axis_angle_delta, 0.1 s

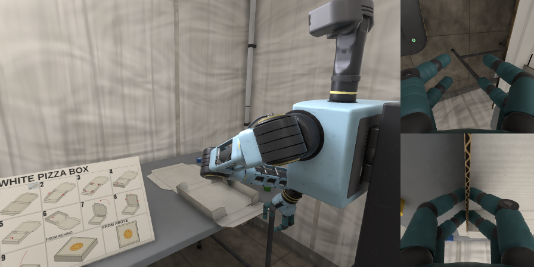R 595 -132 36, 46 -2 -89, 0 100 -2, 0, tips 19 -5 130, 19 6 131, -19 6 130, -19 -6 131. L 259 -54 10, 40 -1 -91, 91 -1 40, 41, tips 18 28 131, 19 -29 131, -19 -30 131, -19 24 130. Base. Camera -218 662 548, 78 -58 -23, -60 -80 1

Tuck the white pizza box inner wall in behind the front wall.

right position: -0.2 0.1 -0.1; rotation: -0.10 0.79 0.60 0.2; thumb: 0.0 2.7 -1.9; index: 0.0 -4.0 -3.6; middle: 0.0 -3.9 -3.5; ring: 0.0 4.0 -3.6
left position: 1.8 0.0 2.9; rotation: 0.00 0.84 0.55 0.9; gripper: 4.4; thumb: 0.0 0.2 0.0; index: 0.0 0.0 0.0; middle: 0.0 -0.1 0.0; ring: 0.0 1.1 0.1
base: 0.0 0.0 0.0
